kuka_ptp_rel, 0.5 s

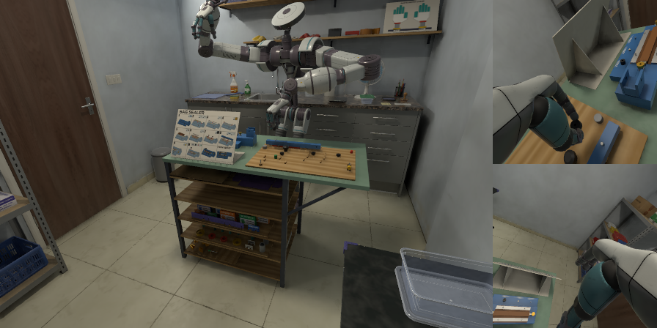R joints 113 47 -57 104 -104 106 -131, 649 -220 1495, 0 0 -100, 100 0 0, 119, tips 21 -14 152, 30 130 154, 6 130 155. L joints 85 67 -93 126 42 -56 59, 579 232 971, 0 0 -100, -97 25 1, 9, tips 21 -37 153, 24 -76 155, 9 -56 78. Torso joints 544. Base. Camera 1834 1043 1395, -70 -58 -41, -63 78 -4

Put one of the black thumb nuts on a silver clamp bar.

R: PTP_REL {A1 0.08, A2 -0.01, A3 0.05, A4 -0.01, A5 0.01, A6 0.05, A7 -0.01}
L: PTP_REL {A1 1.24, A2 -17.93, A3 2.25, A4 -0.18, A5 -3.61, A6 -20.65, A7 19.16}
L: GRIP(0.0)
L: SET_thumb({thumb_x 1.3, thumb_y 0.0, thumb_z 0.4})
